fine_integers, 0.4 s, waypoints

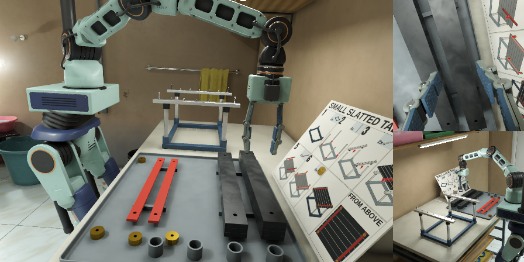R 633 -272 152, 0 0 -100, 100 -2 0, 58. Base. Camera 474 -890 362, -2 96 -28, 100 4 5
63298,-27190,15151,-22404,-22012,5,5836,0,0,0

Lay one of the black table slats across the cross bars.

63284,-27123,7677,-22320,-22103,12,5836,0,-19,0
